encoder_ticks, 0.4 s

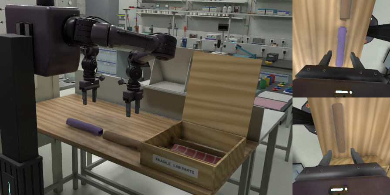R joints 77 54 -100 113 -74 -15 58, 389 -214 1033, 0 -1 -100, 100 0 0, 61. L joints 85 29 -110 108 -70 -11 78, 390 89 1031, 0 -1 -100, -100 0 0, 61. Torso joints 943. Base. Camera -798 -1109 1544, 79 54 -28, 58 -82 4
2929,2664,905,3338,1207,1877,2704,61,3018,2378,799,3275,1255,1928,2932,61,943,0,0,2048

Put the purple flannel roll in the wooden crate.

2928,2667,905,3338,1209,1878,2701,61,3018,2375,800,3273,1254,1929,2934,61,943,-1,46,2048
